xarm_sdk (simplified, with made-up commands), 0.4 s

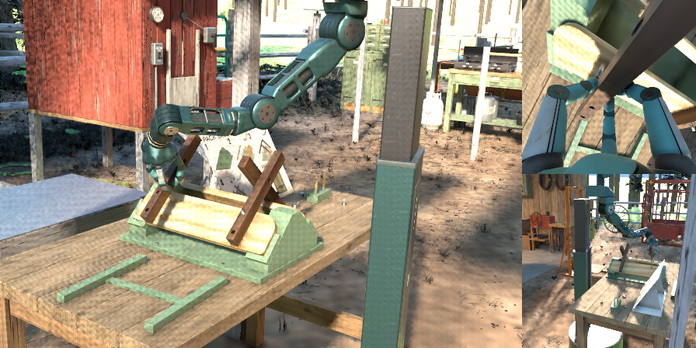R 485 283 175, -5 -41 -91, -98 21 -4, 20, tips 0 -27 154, 12 7 150, -12 7 151. Base. Camera -315 1778 641, 32 -91 -25, -94 -34 4
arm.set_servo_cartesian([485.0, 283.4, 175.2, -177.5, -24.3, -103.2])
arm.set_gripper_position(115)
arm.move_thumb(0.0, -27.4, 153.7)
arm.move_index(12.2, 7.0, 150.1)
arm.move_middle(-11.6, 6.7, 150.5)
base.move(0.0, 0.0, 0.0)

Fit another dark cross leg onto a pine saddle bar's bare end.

arm.set_servo_cartesian([489.8, 272.8, 181.9, -177.4, -24.3, -103.3])
arm.set_gripper_position(32)
arm.move_thumb(0.0, 4.5, 137.0)
arm.move_index(4.3, -10.9, 141.9)
arm.move_middle(-5.6, -9.3, 143.5)
